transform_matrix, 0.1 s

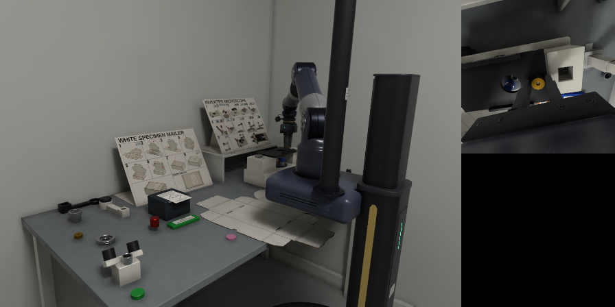R 477 -467 925, 0 0 -100, 11 -99 0, 32. Base. Camera -442 996 1265, 66 -72 -22, -74 -68 2
matrix: 0.994 0.113 -0.003 0.477 0.113 -0.994 0.000 -0.467 -0.003 0.000 -1.000 0.925; gripper: 0.032
base: 0.000 0.000 0.000

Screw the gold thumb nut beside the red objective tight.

matrix: 0.824 0.566 -0.004 0.476 0.566 -0.824 -0.001 -0.467 -0.003 -0.001 -1.000 0.925
